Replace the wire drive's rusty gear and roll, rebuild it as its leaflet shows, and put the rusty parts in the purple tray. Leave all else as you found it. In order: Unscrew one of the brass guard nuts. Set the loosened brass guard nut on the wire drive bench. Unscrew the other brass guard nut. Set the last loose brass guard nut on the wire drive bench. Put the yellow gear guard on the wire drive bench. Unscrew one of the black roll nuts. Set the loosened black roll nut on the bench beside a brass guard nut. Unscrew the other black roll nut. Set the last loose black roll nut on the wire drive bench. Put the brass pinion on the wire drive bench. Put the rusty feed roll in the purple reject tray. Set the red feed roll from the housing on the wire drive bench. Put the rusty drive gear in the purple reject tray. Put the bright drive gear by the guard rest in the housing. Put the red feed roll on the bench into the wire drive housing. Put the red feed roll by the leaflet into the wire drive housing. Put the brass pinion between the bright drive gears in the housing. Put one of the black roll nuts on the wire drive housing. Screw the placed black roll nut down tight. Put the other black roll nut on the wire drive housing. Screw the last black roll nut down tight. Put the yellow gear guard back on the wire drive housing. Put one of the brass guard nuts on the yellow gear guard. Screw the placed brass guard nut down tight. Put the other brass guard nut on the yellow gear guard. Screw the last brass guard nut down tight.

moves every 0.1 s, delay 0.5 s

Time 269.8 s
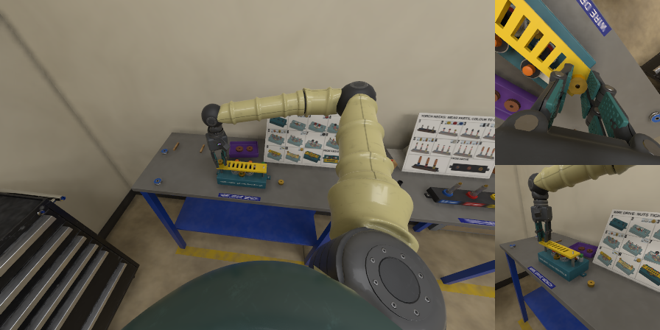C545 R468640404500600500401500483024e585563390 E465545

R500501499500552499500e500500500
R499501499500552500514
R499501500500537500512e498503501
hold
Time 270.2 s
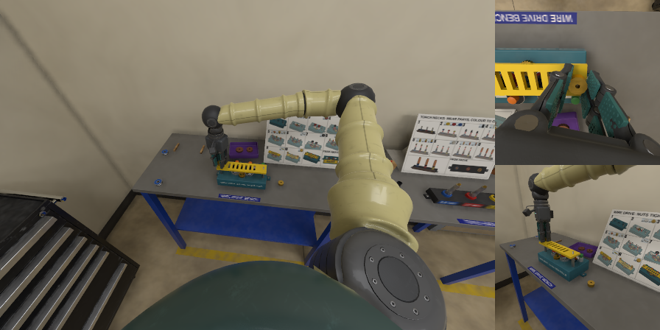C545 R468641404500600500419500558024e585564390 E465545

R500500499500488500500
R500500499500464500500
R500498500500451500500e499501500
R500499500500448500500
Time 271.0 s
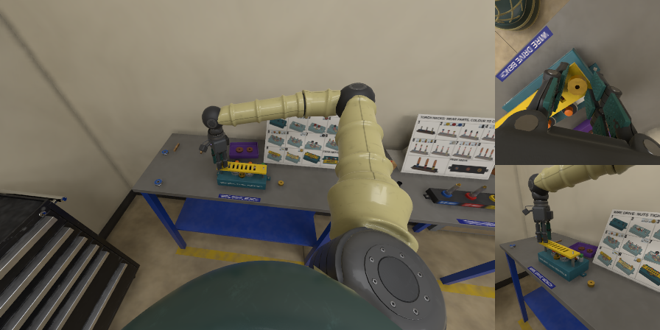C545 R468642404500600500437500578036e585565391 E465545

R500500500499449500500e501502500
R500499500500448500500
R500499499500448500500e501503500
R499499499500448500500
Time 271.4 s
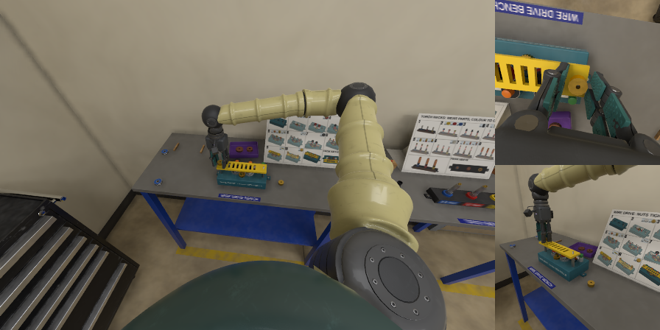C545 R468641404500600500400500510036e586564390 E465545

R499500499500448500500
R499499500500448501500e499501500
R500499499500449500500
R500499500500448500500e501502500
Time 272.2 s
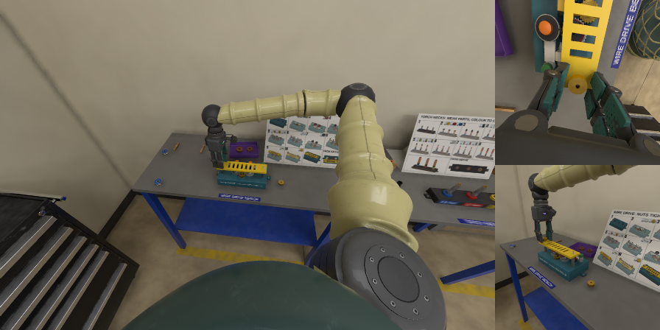C545 R468641404500600500480500402036e586565391 E465545

R499499500500448500500
R499500500500448500500e500500500
R500500500500448500500
R500499499500459500482e500503500
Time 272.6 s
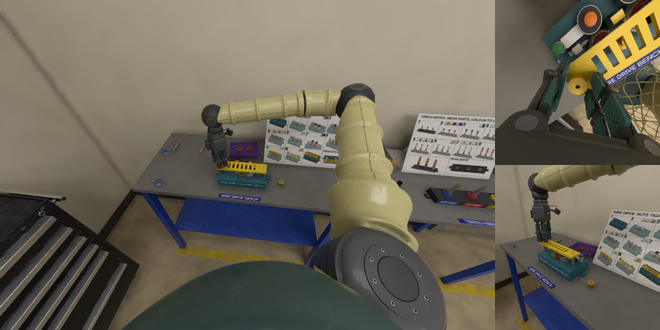C545 R468641404500600500563500422036e586565390 E465545

R499498499500478500500
R500500499500492500500
R500500500
hold
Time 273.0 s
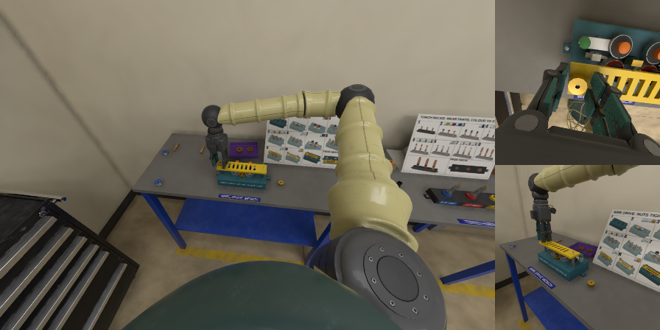C545 R468641404500600500600500490036e586565390 E465545

R500500500500500500493
hold
hold
hold
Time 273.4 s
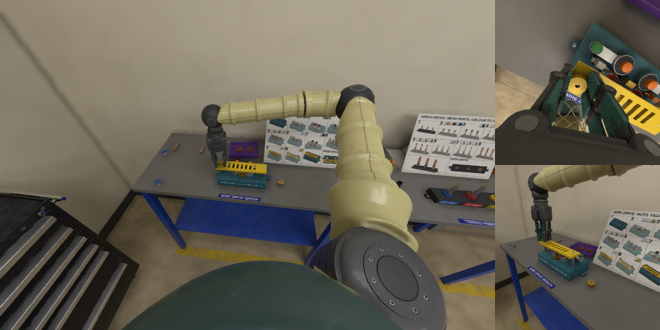C545 R468641404500600500599500511025e586566391 E465545

R500500500500521500500
R500500500500543500500e499500500
R500500500500551500500
R500500500500550500500e499501500
R500500500500550499500
R500500500500550499500e500498500
R500500500500550499500e500499500
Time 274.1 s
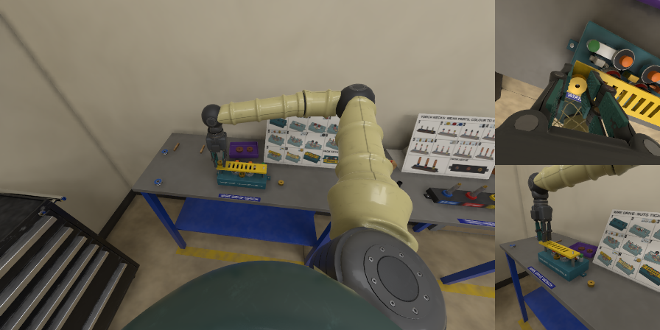C545 R468641404500600500598500480025e586565391 E465545

R500500500500550499500
R500500500500551499500e498501501
R500500500500551499500
R500500500500550499500e500498500
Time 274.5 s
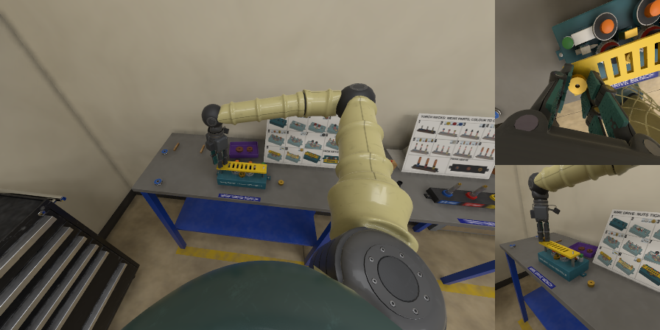C545 R468641404500600500557500418025e586564390 E465545

R500500500500550499500
R500499500500550499500e500500500
R500499500500550499500
R500499500500551499500e498501501
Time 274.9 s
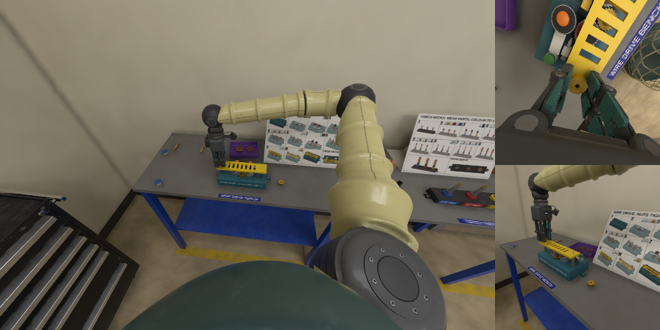C545 R468642404499600500484500401025e586565390 E465545

R500499500500550499500
R500499500500550500500e499499500
R500499500500551499500
R500499500500551499500e501500500
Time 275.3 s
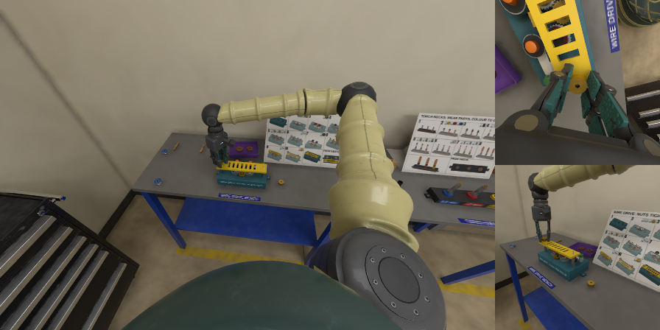C545 R468640404500600500421500439025e586563390 E465545

R500499500500550499500
R500499500500550499500e500499500
R500499500500550499500
R500499500500551499500e500499500
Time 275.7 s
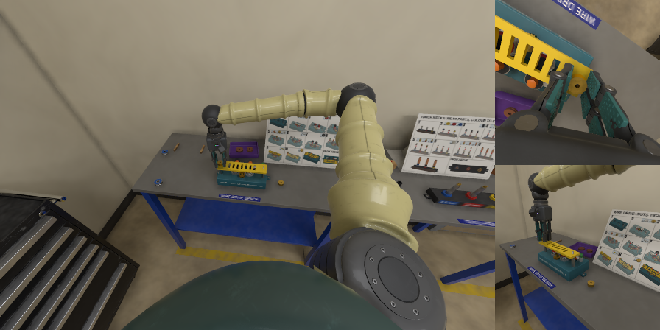C545 R468641404500600500401500511025e585564390 E465545

R500499500500549499515
R500499500500532499511
R500499500500509499500e498502501
R499500499500482499500
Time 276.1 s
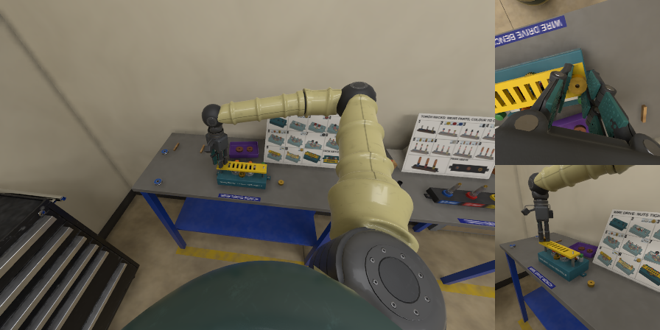C545 R468640404499600500435500576025e586563390 E465545

R499500499500460500500
R500500499499450500500e500501500
R500499499499449500500
R500500500500448500500e501503500
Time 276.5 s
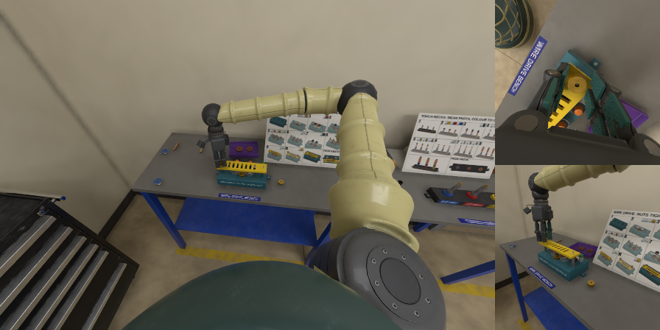C545 R468640404500600500476500597036e586563390 E465545

R499499500500447501500
R500500499500448500500e501502500
R500499499500449500500
R499500499500448500500e501500500
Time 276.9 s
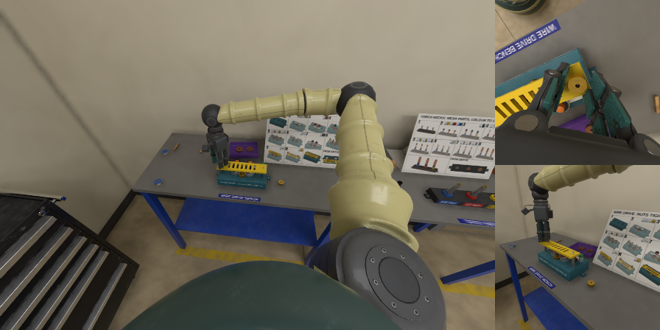C545 R468641404500600499421501561036e585563391 E465545

R499500500500448500500
R500500500500448500500e501502500
R500499500500448501500
R500500499500449500500e501502500
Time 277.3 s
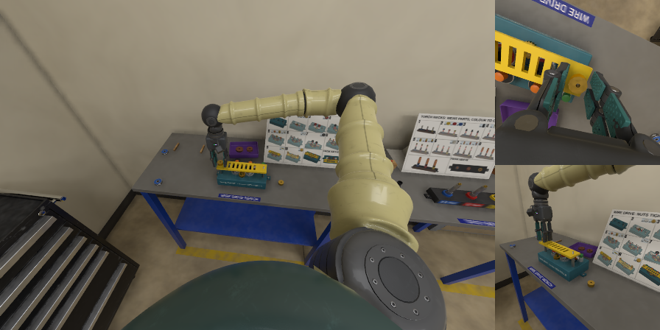C545 R468641404500600500401500487036e585564390 E465545

R499500499500448500500
R499500499500447500500e501503500
R500499500500448500500
R500500500500448500500e500500500
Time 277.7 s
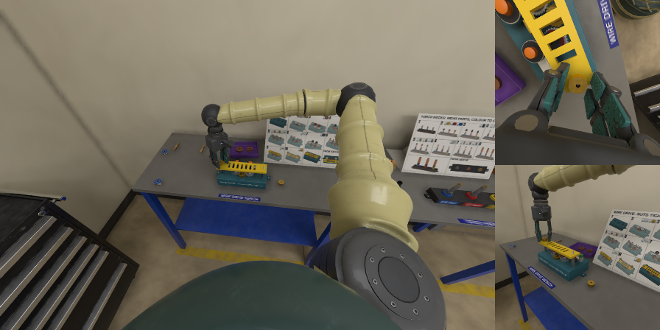C545 R468641404500600500440500420036e586564390 E465545

R499499500500448500500
R499500499500449500500e501501500
R500499499500449500500
R500500499499449500500e501501500
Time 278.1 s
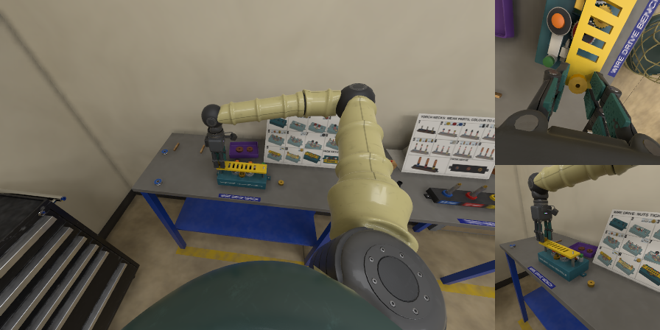C545 R468641404500600500514500401036e586565390 E465545

R499499500499448501500
R499500500500448501482e500504500
R500499499500463500500
R501500499500483500500
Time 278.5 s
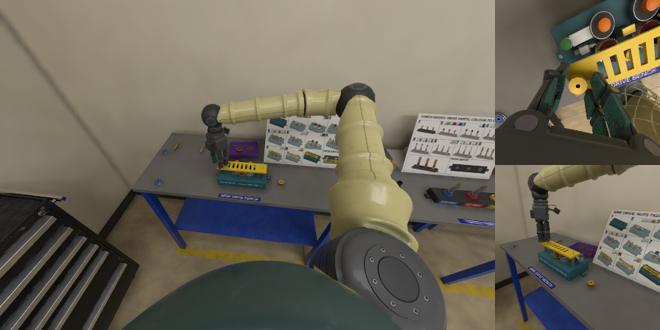C545 R468641404500600500580500440036e585564390 E465545

R500500499500509500500
R500500499500534500500e499501500
R500500499500547500500
R500500499500551499500e501500500
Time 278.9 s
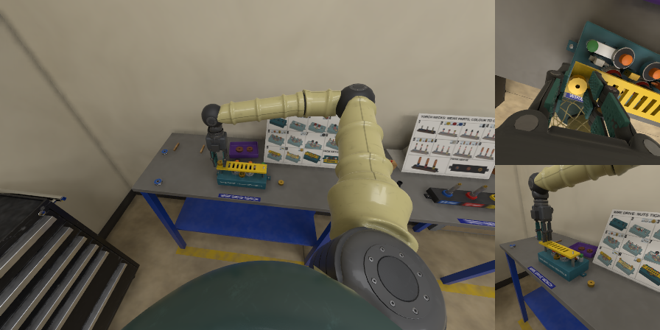C545 R468641404500600500600500505025e585565391 E465545

R500500499500551499500
R500500499500551499500e500499500
R500500500500550499500
R500500500500550499500e500501500
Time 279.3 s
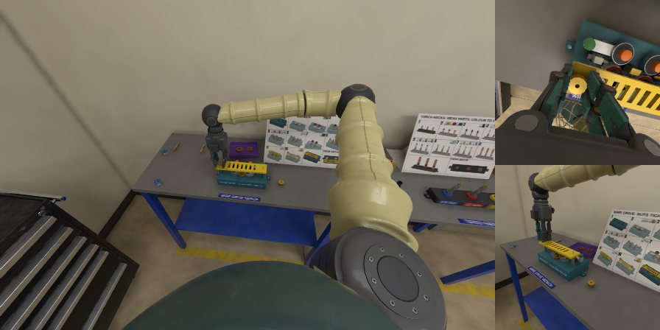C545 R468641404500600500595500468025e586565390 E465545

R499500500500550499500
R499500500500551499500e498500501
R499500500500550499500
R500499500500550499500e501499500
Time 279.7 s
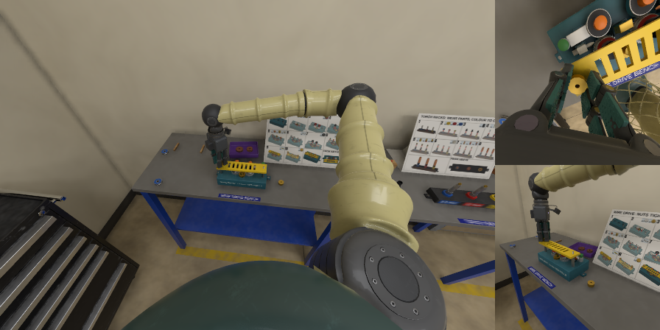C545 R468640404499600500546500411025e586564390 E465545

R500499500500550499500
R500499500500551499500e500499500
R500499500500551499500
R500499500500551499500e498502501
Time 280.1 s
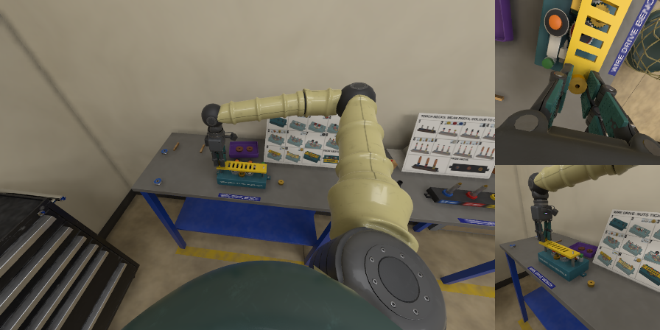C545 R468641404500600500472500404025e585564390 E465545

R500499500500550499500
R500499500500551499500
R500499500500551499500e499499500
R500499500500550499500
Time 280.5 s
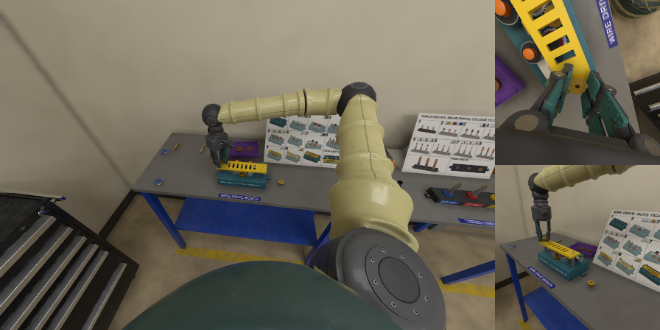C545 R468640403500600500413499450025e586563390 E465545

R500499500500550499500e499500500
R500499500500550499500
R500499500499551499500e497501501
R500499500499550499500
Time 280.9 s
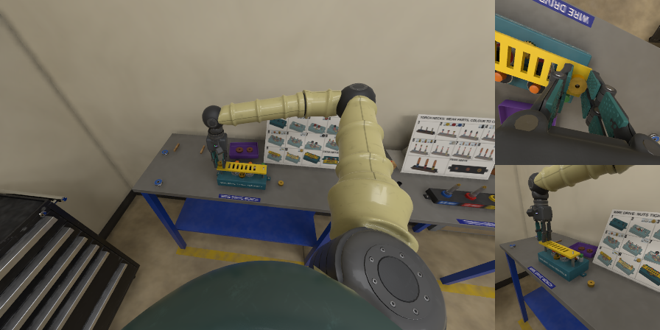C545 R468641404499600500403499524025e586564390 E465545

R500499500499539499500
R500499500499519499500
hold
hold
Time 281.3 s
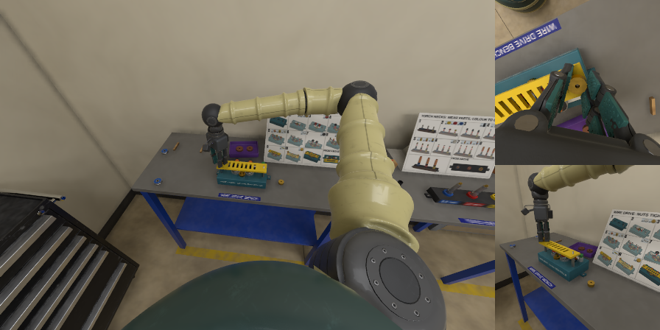C545 R468641404499600501446499584025e586564390 E465545

R500499500500498500514
R500499500500493500511e500503500
R500499500499476500500
R500500499499459500500e501503500
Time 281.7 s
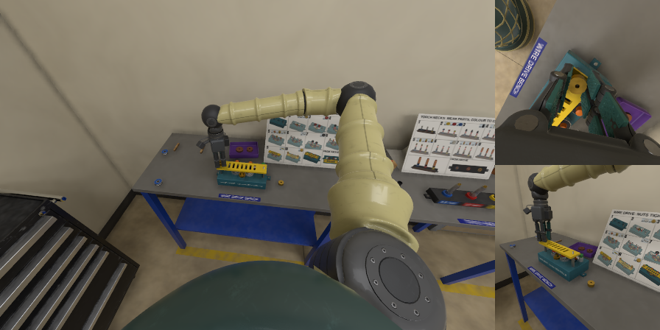C545 R468641404500600500479500598025e585563390 E465545

R500500499500451500500
R500500499500450500500e501501500
R500499500500450500500
R500500500500451500500e500501500
